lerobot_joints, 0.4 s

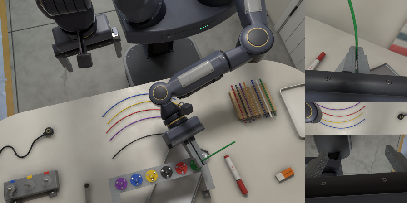R joints 29 -4 20 94 -18 87 -8, 350 -352 371, 0 0 -100, 0 -100 0, 110. L joints -14 103 63 64 5 -92 -69, 642 -162 165, 97 19 -14, 22 -96 19, 3. Torso joints 541. Camera 698 -320 941, -33 11 -94, 32 95 -1
{"right_j1.pos": 29.2, "right_j2.pos": -4.0, "right_j3.pos": 20.5, "right_j4.pos": 94.0, "right_j5.pos": -18.4, "right_j6.pos": 86.8, "right_j7.pos": -8.1, "right_grip.pos": 100, "left_j1.pos": -14.1, "left_j2.pos": 102.6, "left_j3.pos": 63.1, "left_j4.pos": 63.6, "left_j5.pos": 5.3, "left_j6.pos": -91.5, "left_j7.pos": -69.0, "left_grip.pos": 2, "t1.pos": 541.0}

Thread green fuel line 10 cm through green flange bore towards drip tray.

{"right_j1.pos": 29.2, "right_j2.pos": -4.0, "right_j3.pos": 20.5, "right_j4.pos": 94.0, "right_j5.pos": -18.4, "right_j6.pos": 86.8, "right_j7.pos": -8.1, "right_grip.pos": 100, "left_j1.pos": -16.2, "left_j2.pos": 104.1, "left_j3.pos": 61.6, "left_j4.pos": 59.7, "left_j5.pos": 6.3, "left_j6.pos": -91.8, "left_j7.pos": -71.4, "left_grip.pos": 0, "t1.pos": 541.0}
